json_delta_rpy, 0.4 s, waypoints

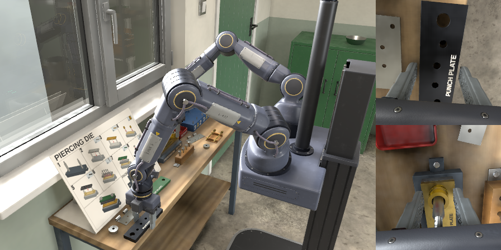R 563 -71 67, 0 0 -100, -100 1 0, 40. L 394 440 13, 0 0 -100, -100 3 0, 57. Base. Camera -135 1178 862, 39 -79 -46, -89 -45 1

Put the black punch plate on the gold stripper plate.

{"right": {"position": {"x": 0.2, "y": 0.2, "z": 5.2}}, "left": {"position": {"x": 0.4, "y": 0.2, "z": 4.3}, "grip": 0.34}}
